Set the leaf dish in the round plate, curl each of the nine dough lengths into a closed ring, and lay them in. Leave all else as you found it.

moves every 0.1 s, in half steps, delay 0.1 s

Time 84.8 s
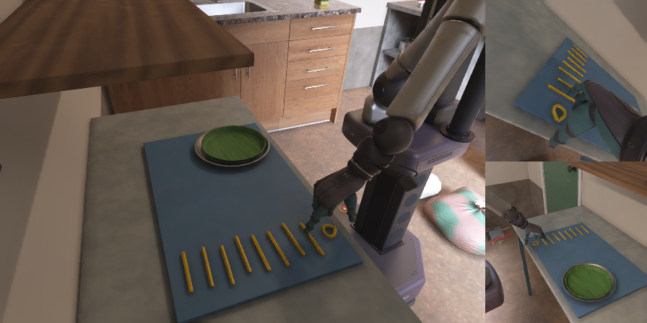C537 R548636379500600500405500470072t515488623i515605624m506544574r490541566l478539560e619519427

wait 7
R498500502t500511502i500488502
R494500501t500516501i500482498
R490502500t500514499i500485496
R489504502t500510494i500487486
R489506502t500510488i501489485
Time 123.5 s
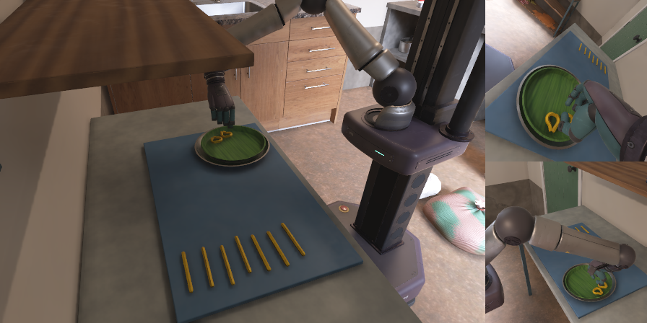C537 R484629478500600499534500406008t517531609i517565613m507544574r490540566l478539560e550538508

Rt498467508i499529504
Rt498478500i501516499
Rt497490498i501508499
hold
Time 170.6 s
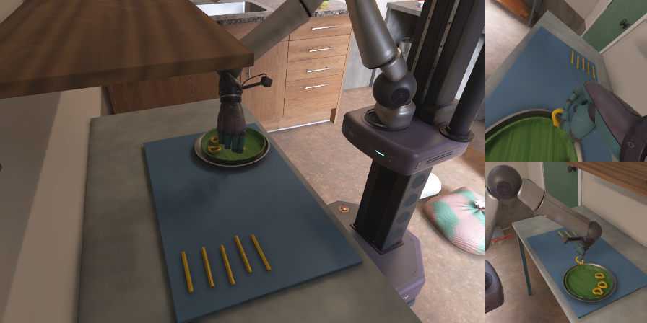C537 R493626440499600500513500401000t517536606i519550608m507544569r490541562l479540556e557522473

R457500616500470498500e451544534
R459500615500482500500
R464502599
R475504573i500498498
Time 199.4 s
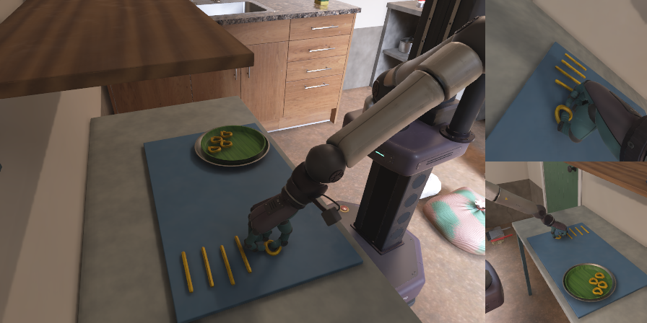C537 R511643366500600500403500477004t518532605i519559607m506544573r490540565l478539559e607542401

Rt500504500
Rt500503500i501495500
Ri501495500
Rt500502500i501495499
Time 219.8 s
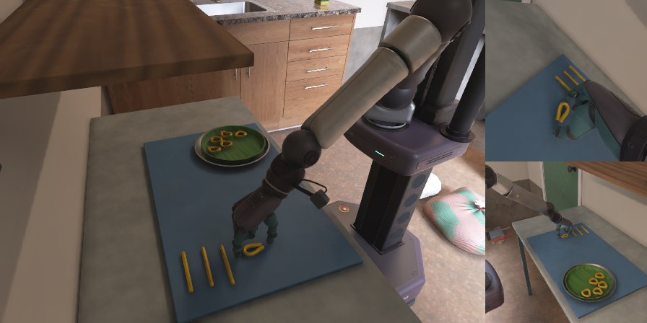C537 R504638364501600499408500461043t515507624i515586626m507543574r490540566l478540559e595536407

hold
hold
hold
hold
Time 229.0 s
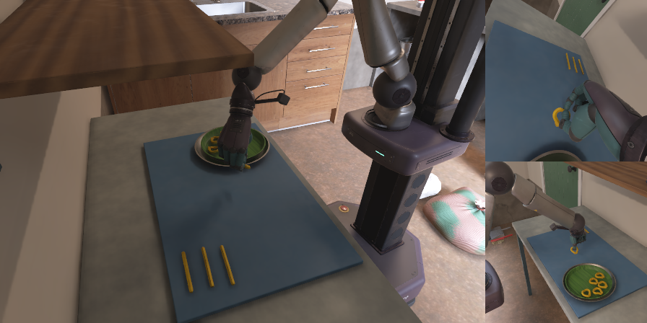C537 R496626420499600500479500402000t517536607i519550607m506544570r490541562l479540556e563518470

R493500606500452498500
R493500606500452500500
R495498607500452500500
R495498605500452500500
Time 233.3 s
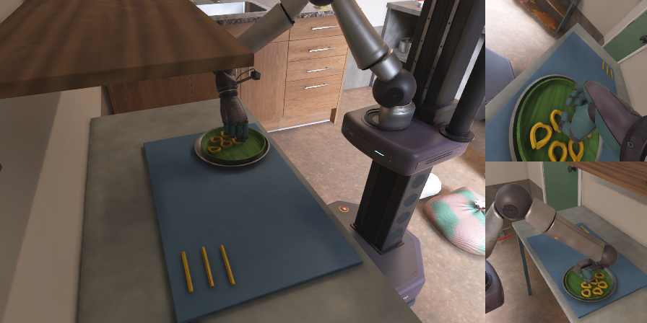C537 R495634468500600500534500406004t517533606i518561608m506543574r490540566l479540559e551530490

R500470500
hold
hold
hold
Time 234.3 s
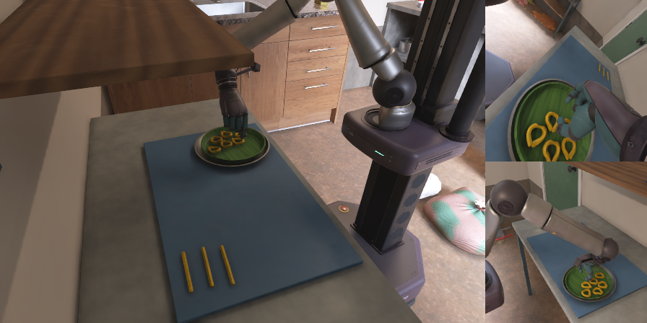C537 R494629468500600500534500406030t518517621i515581624m506543574r490540566l479539560e554527490

Rt497486498
Rt498493498
hold
hold
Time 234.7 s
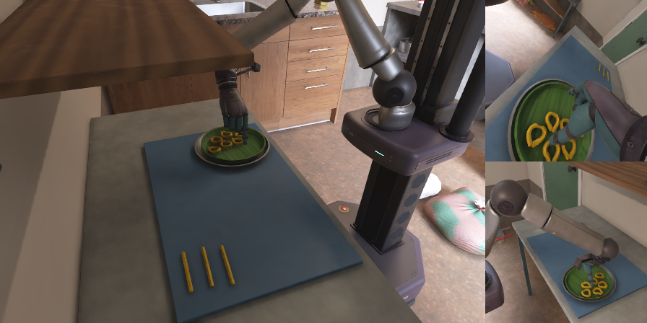C537 R494629468500600500534500406069t515488623i515602625m506543574r490540566l479539560e554527490

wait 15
R501500470t500506501i499497500
R499500437t500517501i499489500
R496498398t500517501
R494498377500502500500t500514501i500494499
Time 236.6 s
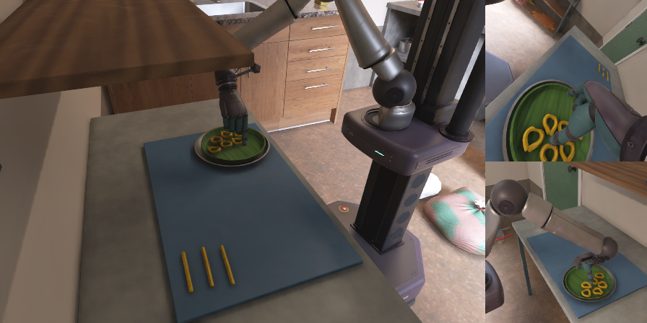C537 R494629464500600500534500406060t515495624i515596627m506543574r490540566l479539560e553527488

R494498367t500513500i500491499
R494498363t500506500i500488500
R495498361500504502500t500504500
R493498360t500499500i500499500e482508440
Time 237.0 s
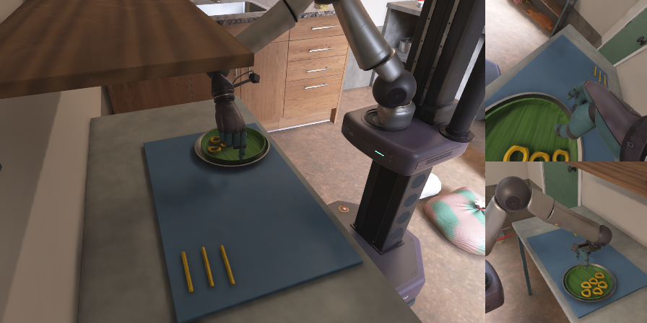C537 R493629440500600500533500406035t515512624i515581625m506543574r490540566l479539560e550528479

R493498360t500505500i501497500m500500499l500500499
R493498360t500503500i500499500m500500501l501500500
R494498363498502500500t500502500i500496500m500500499
R494500363498504500500i500501500m500500501
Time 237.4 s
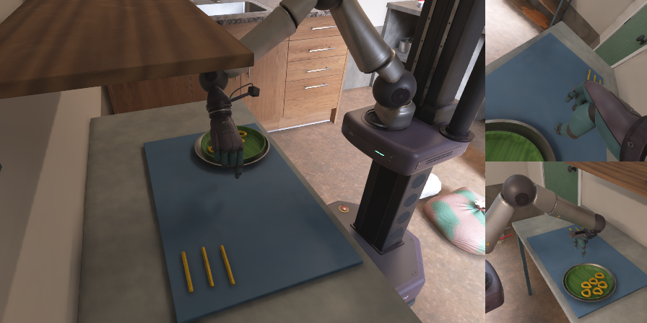C537 R491629420500600501532501405031t515515624i515578625m506543574r490540566l479539559e548529471

R494498363i500501500
R494500363500504502500i500501500
R495498361
R492500362500504502500
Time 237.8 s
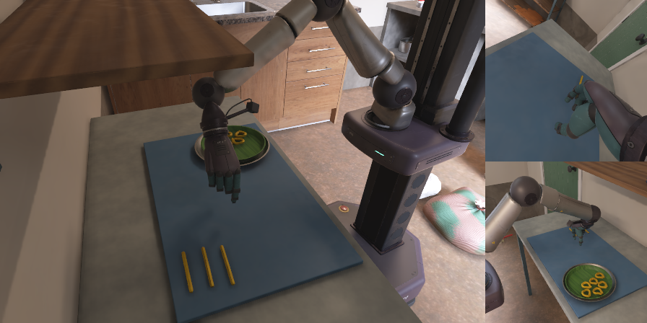C537 R490629396500600500530500405031t515515624i515578625m506543575r490540566l479539560e544534460

R492502362
R492506362
R494512365
R495518371498502502500
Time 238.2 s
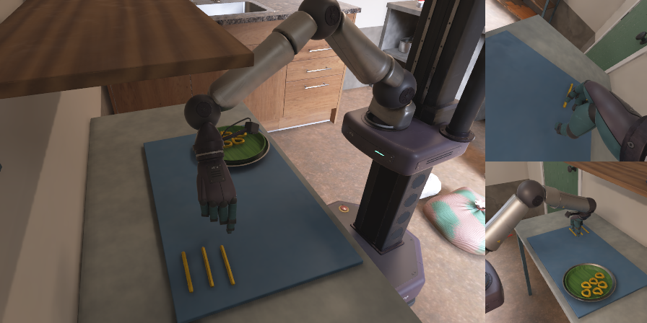C537 R489629373500600501529501404031t515515624i515578625m506543575r490540566l479539560e541542447

R497524394
R497528424
R497528459
R499522482
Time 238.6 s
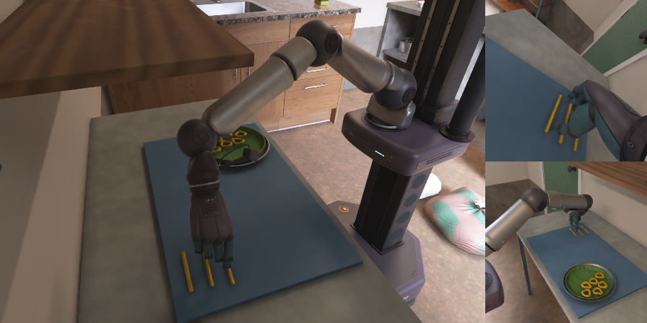C537 R488634353500600500528500404031t515515624i515578625m506543575r490540566l479539560e539554434

R501512496
R500504500500500500500
hold
hold
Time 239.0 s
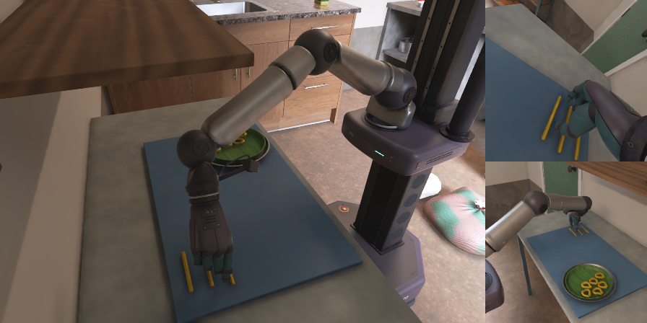C537 R487636351500600500528500404031t515515624i515578625m506543575r490540566l479539560e539555433

hold
R501498504
hold
R499500508t500488500i500512500
R493500515500498500500t500486500i500514500
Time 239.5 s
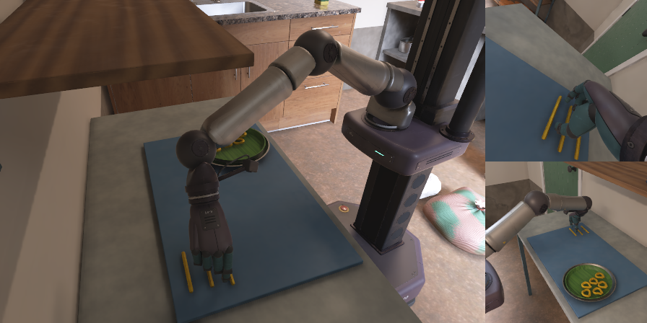C537 R487636351500600500528500404032t515515624i515579625m506543575r490540566l479539560e538556433

R493504519500496500500
R493506515
R498510510
R503510505i500501500
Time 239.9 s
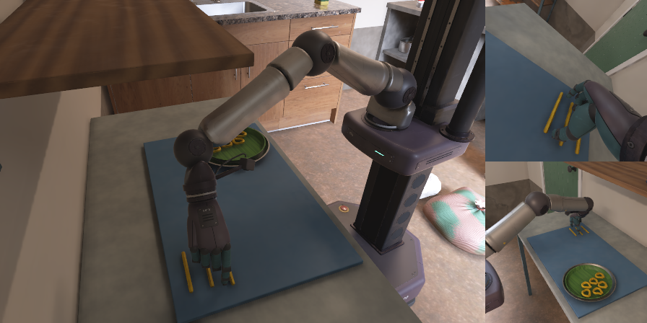C537 R486637354500600500529500404052t515501624i515592625m506543575r490540566l479539560e538556434

R511510506e505496497
R519506507
R525500509
R530498512
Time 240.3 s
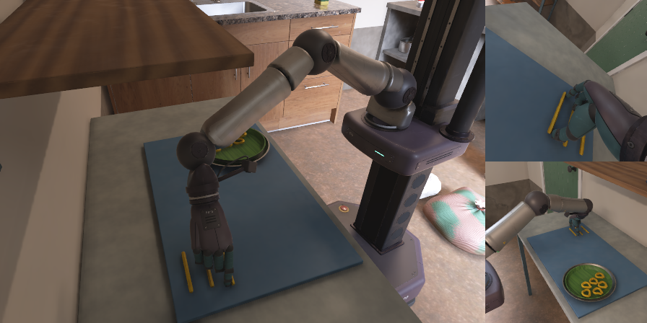C537 R488639354500600500529500404052t515501624i515593625m506543575r490540566l479539560e538556434

R530498512
R526498511
R519498507
R511498506
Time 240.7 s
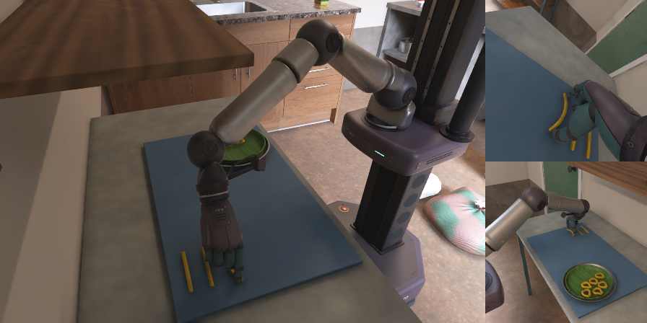C537 R493639356500600500529500404052t515501624i515593625m506543575r490540566l479539560e540550436

hold
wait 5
R499498504
hold
hold
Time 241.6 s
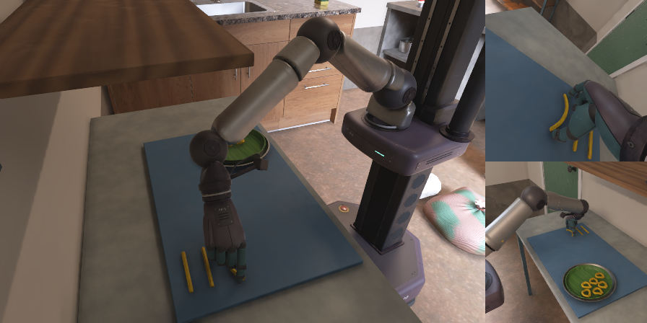C537 R493639356500600500529500404052t515501624i515593625m506543575r490540566l479539560e540550436

R509498506t500512500i500488500
R519498507
R526496511t500511500i500489500
R526498511t500510500i500488500
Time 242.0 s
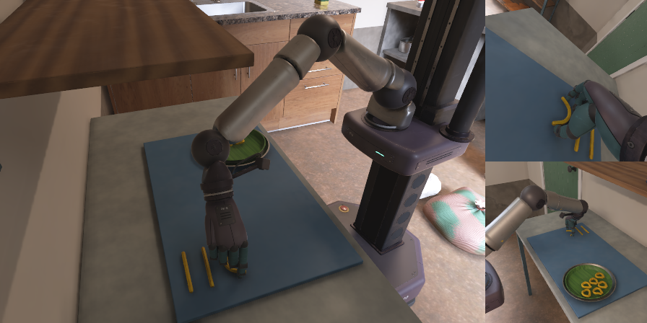C537 R495639357500600500529500404037t515511625i515582625m506543575r490540566l479539560e541549437

R525498509t500509500i500488500
R519498506t500509500i500487500
R513498504t501509500i501487500
R509498504t500510500i500494500
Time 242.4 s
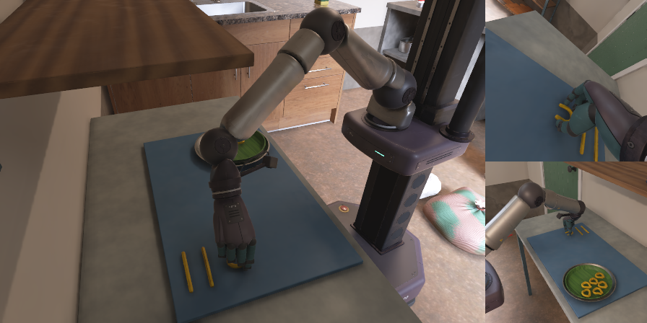C537 R499639358500600500529500404017t515523625i515566626m506543575r490540566l479539560e542545438

Rt500511500i500493500
Rt500501499i500496499m500500499
Rt500499499i501495499m500500498r500500499l500500499
Rt500499499i501495499
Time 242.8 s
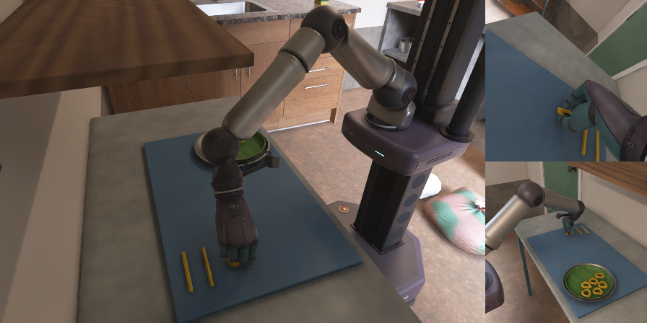C537 R499639358500600500529500404007t515530624i516560625m506543574r490540566l479539560e543545438

hold
Rm500500499
hold
Rl500500499
Rr500501499
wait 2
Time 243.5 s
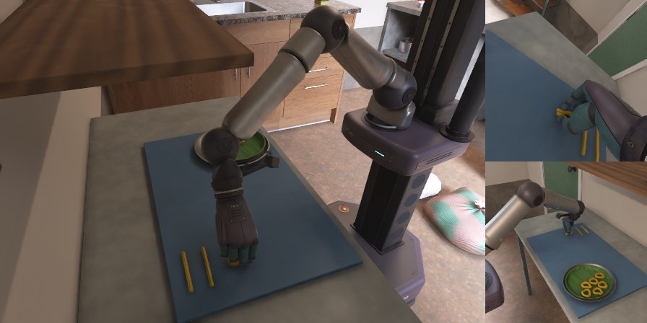C537 R499639358500600500529500404005t515529624i516556625m506543572r491541564l479539558e543545438

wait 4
R502490502t500499501i499503501
R502482502498508500500t500490501i499514502m500500501r500500501l500500501
R500480500498542500500t500482501i499525501m500500502r500500502
R494482499498584500500t500481500i499526499l500500502
R490490498500618500500l500500501
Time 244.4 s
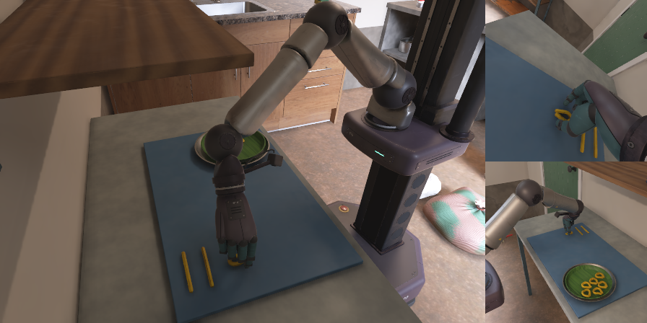C537 R499637358500600500518500402027t515517625i515575627m506543574r491541565l479539559e544543439

R486496499500634500500
R488500500500630500500i500502500
R490500500500618502500t500499500
R492500501500608502500e656514357
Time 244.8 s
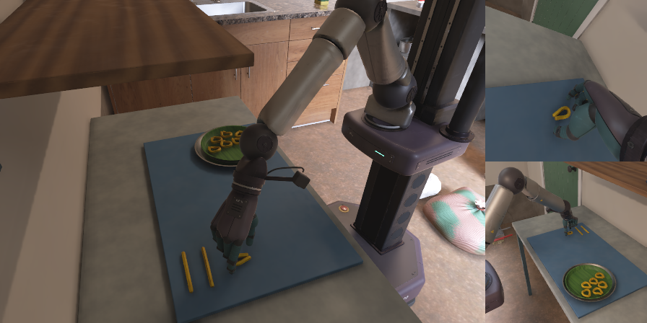C537 R497637358502600501441501419042t515508624i515586625m506543574r491541566l479539560e564532427

R494502501500604502500
R496504499499598504500
R498502498499570504500
R501502496501538504500
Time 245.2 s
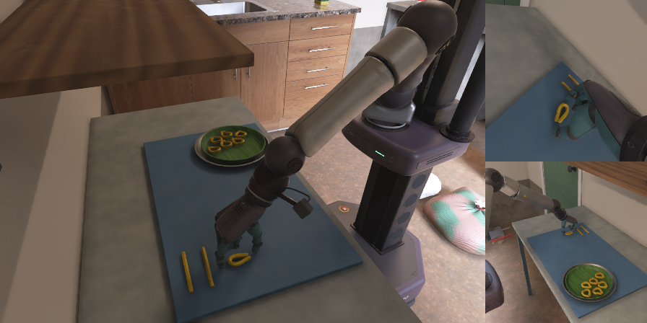C537 R496638358502600499409501458043t515507624i515586625m506543574r491541566l479539560e583537409

hold
hold
R502500502
hold
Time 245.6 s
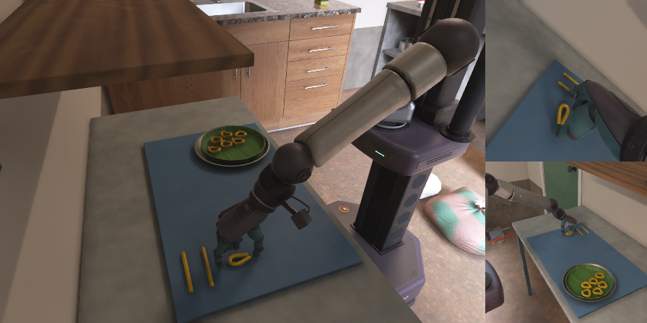C537 R496639357500600500405500468043t515507624i515586625m506543574r491541566l479539560e591544401

hold
R503498505500502502500t500511500i500488500
R503498507500506502500
R504498509500508500500t500510500i500488500
R504498511500508500500t500509500
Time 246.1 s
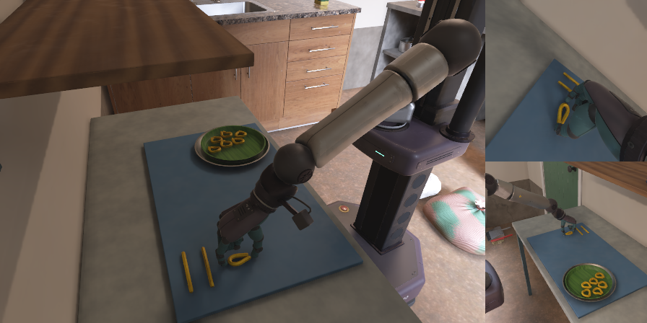C537 R496639357500600500405500469028t515517625i515576625m506543574r491541566l479539560e593544400

R503498509500506500500t500508500i500494500
Rt500500499
Rt501500499i501494499m500500498r500500498l500500499
Rt501501499i501494499m500500497l500501498
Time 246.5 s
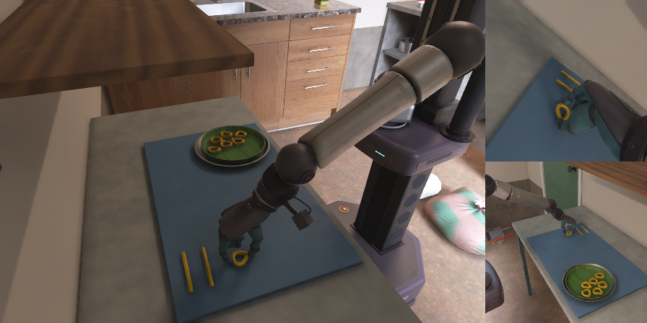C537 R497639358500600500404500472019t515523624i515571626m506543574r491541566l479539560e594545400

Rr499500497
Rm500500498l501500498
hold
hold
R502496502t500499500i500501500
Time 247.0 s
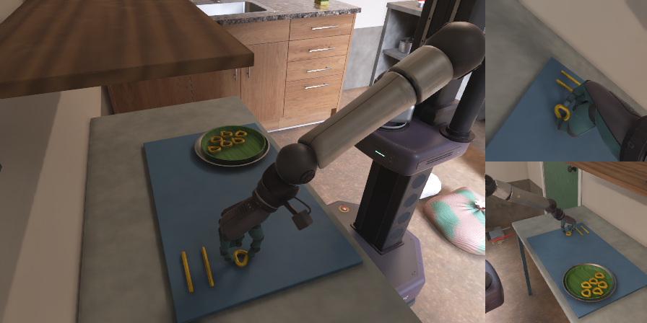C537 R497639358500600500404500472016t515523624i516565625m507543570r490541563l479539557e594545400

R502492502t500494501i499508501m500500502r500500501l500500501
R502486502t500488501i499516501r500500502l500500502
R502482502t500488500i500517500m500500502
R502484502t500492500i500511500m500500502r500500502l500500502
Rr500500502
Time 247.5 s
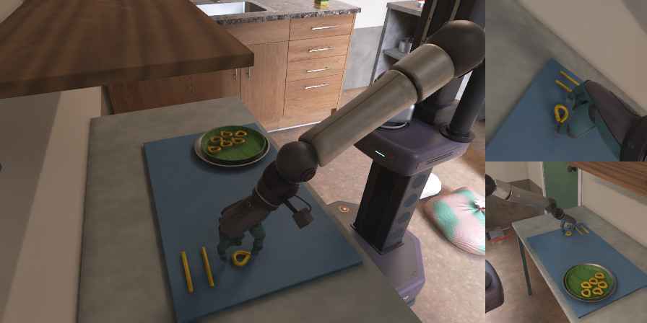C537 R497637358500600500404500472034t515513624i515580626m507543572r490540564l479539558e594544400

hold
R500498502
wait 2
Rt500499500i500501500
Rt500495501i500506501
Rt500487501i500514500
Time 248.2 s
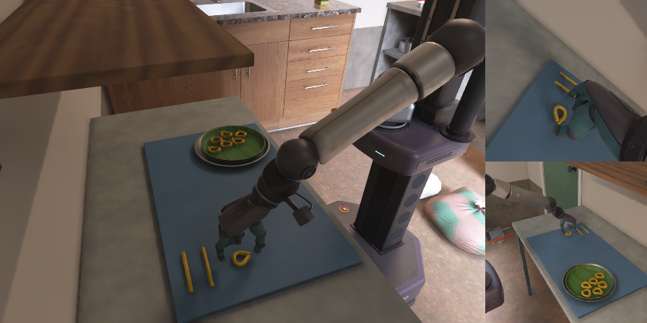C537 R497636358500600500404500472040t515509624i515585626m507543574r490540566l478539560e595544401

Rt500482499i500517498
Rt500485497i500513497
Rt500491498
Ri500503499
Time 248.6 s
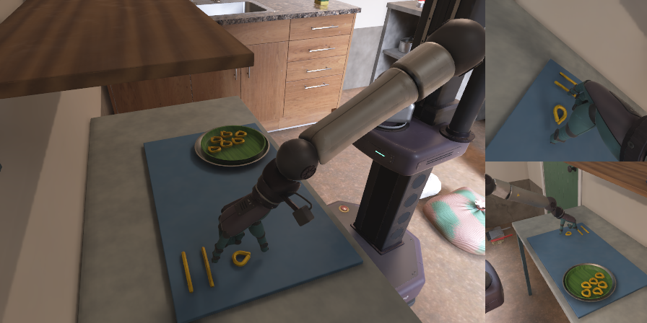C537 R497636358500600500404500472066t515492624i515602624m507543574r490540566l478539560e595544401

hold
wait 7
R497498504t500505501i500496501
R493500503t500516501i500482498
R489502504t500516499i500482497
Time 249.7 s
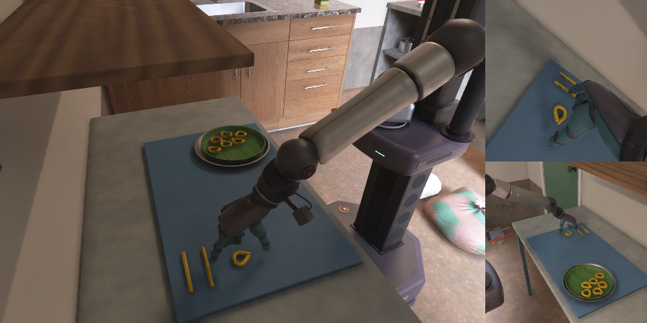C537 R497636359500600500404500472067t515491624i515602624m507543574r490540566l478539560e595544401

R489504504t500513495i500485489
R491504503t500511488i501488485
R491506503t500511485i501489488
R493510503t501511488i502490494
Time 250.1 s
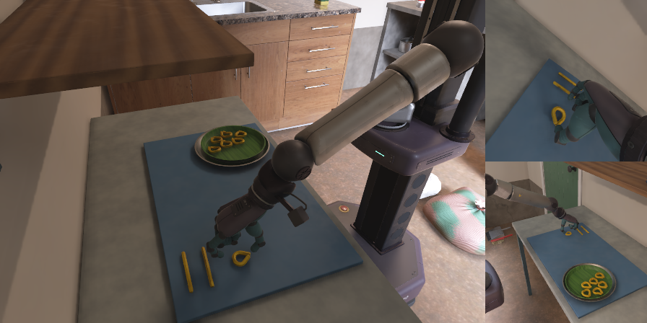C537 R495637359500600500404500472035t516511616i516578611m507543574r490540566l478539560e593544400

R495512505t501512493i501491499
R497514504t501509498i501488500
R499516504t501510499i500495500
R500518502t501507500i501495500
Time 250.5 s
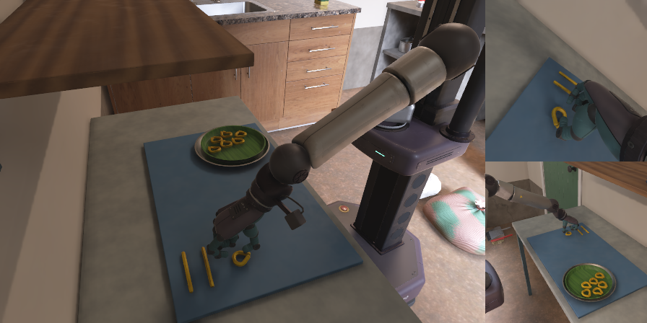C537 R494639359500600500404500472016t517524607i517565608m507543574r490540566l478539560e591545400

R500518502t501505500i501497500
R502516502t500499500i500498499
R502512502t500498499i501495498m500500499r500500498l501500498
Rt500502500i500499500m500500501r500499500l501500500
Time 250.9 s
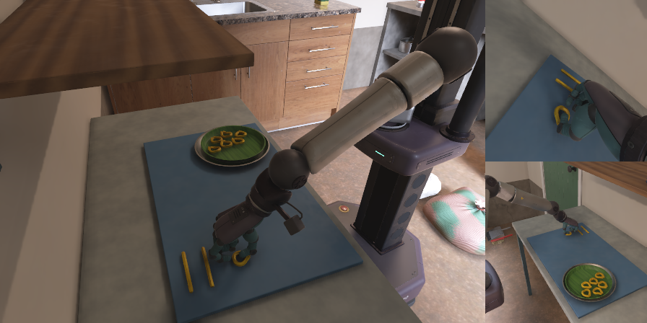C537 R494643359500600500404500472009t517529607i518562607m507543574r490540566l478539560e590547399

Rt500504500
Rt500499500i500500501m500500501r500500501l500500501
Rt500502499i500496499m500500498r500501499l500500499
R500500502t500501500i500499500m499500500r500501500l500499500
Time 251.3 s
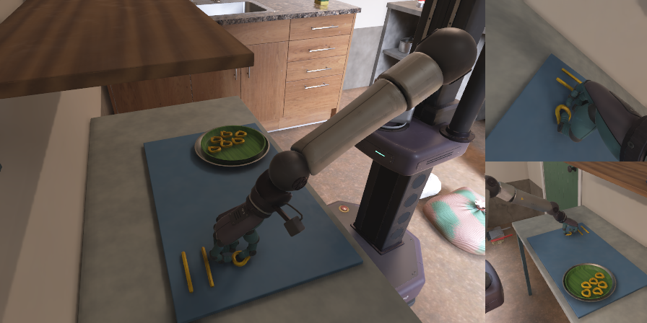C537 R494643359500600500404500472007t517530606i518561608m507543574r490540566l479539560e590547399

Rt500503499i500498499m500500499r500500499l500500499
Rt500501501i499503501m500500501r500500501l500500501
Rt500504501i500496501
Rt500504501
Rt500504500i501495500
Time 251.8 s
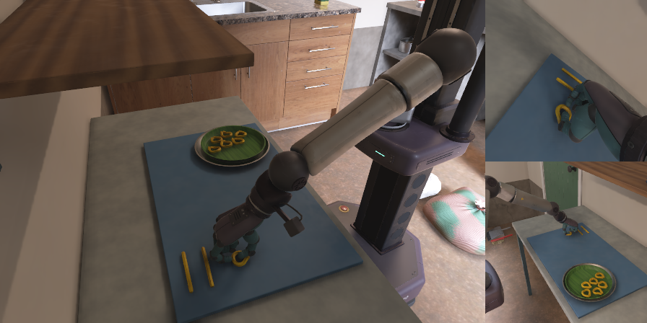C537 R494643359500600500404500472002t517534607i518558608m506543574r490540566l478539560e590547399

Rt500503500i501494500
Ri501495499
Rt500503500i500494499
Ri501494498
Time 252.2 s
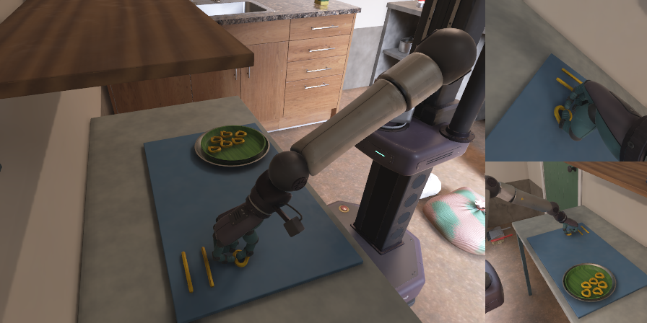C537 R494643359500600500404500472000t517537607i519553609m506543574r490540566l478539560e590547399

Rt500505499
Rt500502498i500498498
Rt500504498i500497498m500500498r500500498l501500498
R502496502m500500497r500500497l501500497
R502476502500496500500t501504498r500500497
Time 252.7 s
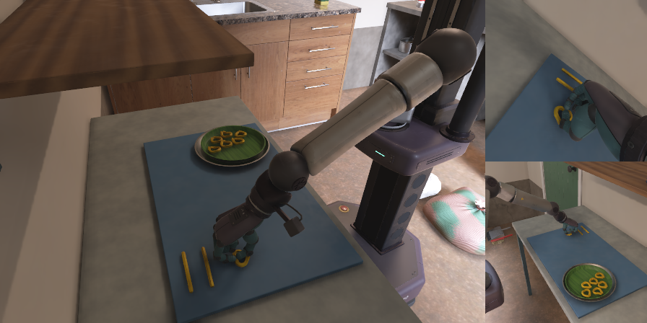C537 R494643359500600500404500472000t517537607i519552608m506543574r490540566l479539559e590547399

R501452506500488500500m500500497r500500497l500501498
R502428523498474500500r500501498
R504420545498462500500
R505428572498454500500
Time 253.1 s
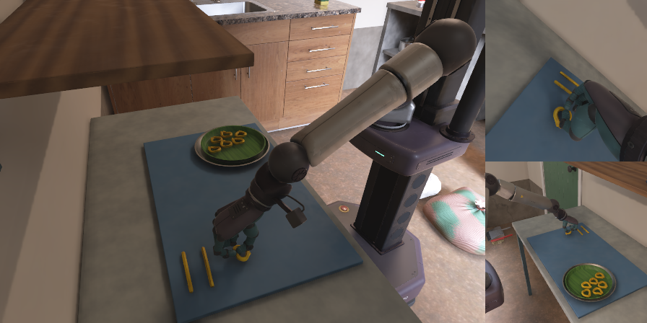C537 R494638360500600500406500467000t517537607i519551608m507543570r490541562l479540556e589542403

R508444593500452500500e438402639
R510466605500450500500e431418648
R510480612500450500500
R510488614500450500500
